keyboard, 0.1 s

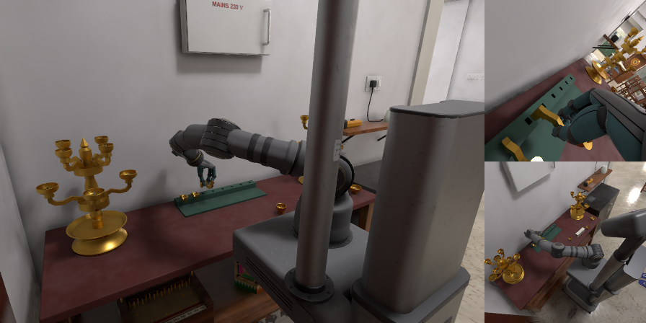R -136 432 1020, -4 100 5, 81 0 59, 4, tips 13 31 105, 21 47 106, 6 47 105. Base. Camera 523, 0 32 95, 100 -1 0

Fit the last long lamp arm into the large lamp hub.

> a1 r24 s4 q7 x4
